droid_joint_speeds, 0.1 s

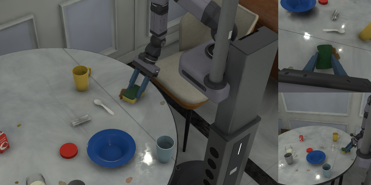R joints -24 53 128 109 33 -1, 307 266 23, -6 54 -84, 99 10 0, 52. Torso joints 841. Camera -832 1119 1401, 57 -44 -70, -60 -80 1

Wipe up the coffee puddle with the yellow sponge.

[0.15, 0.06, -0.38, -0.66, -0.06, 0.60, 0.61, 0.000]
